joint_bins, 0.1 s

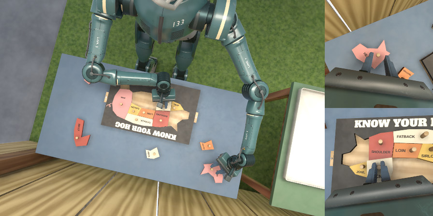R joints 70 7 -100 105 -141 83 90, 397 75 55, 46 12 -88, 26 -97 0, 12. L joints 68 44 -75 40 -72 55 -56, 650 403 61, 43 -35 -83, -63 -78 0, 32. Torso joints 462. Base. Camera 500 84 1245, -8 -1 -100, -23 97 1

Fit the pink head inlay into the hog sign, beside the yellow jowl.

127 129 127 128 127 127 128 13 127 123 129 120 129 128 123 73 128 128 128 128
